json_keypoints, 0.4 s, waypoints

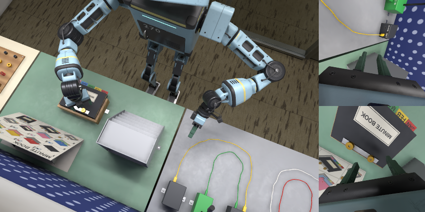R 589 -237 138, 8 -2 -100, -76 65 -7, 79. L 496 347 165, 73 -8 -68, 68 -8 73, 30. Base. Camera 793 277 1324, -30 -11 -95, -41 91 2
{"right": {"points": [579.4, -234.5, 257.4, 626.1, -268.6, 141.2, 550.9, -204.7, 134.3]}, "left": {"points": [408.1, 356.7, 246.4, 512.6, 344.8, 183.3, 478.4, 348.8, 146.3]}, "base": [0.0, 0.0, 0.000]}

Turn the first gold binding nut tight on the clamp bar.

{"right": {"points": [525.1, -233.6, 273.9, 605.1, -266.7, 174.3, 515.5, -210.2, 144.4]}, "left": {"points": [408.1, 356.3, 246.7, 512.5, 344.5, 183.5, 478.3, 348.5, 146.5]}}
